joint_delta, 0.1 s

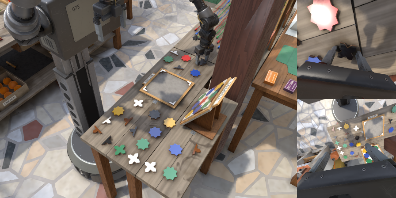R joints 138 11 -86 124 -69 45 -146, 313 -46 1332, 0 0 -100, 0 100 0, 110. L joints 72 63 -121 74 -43 4 79, 411 594 820, 0 0 -100, 42 91 0, 60. Torso joints 865. Base. Camera 944 -603 1879, -42 51 -75, 78 63 0

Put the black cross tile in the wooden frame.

L501500500501499500500475
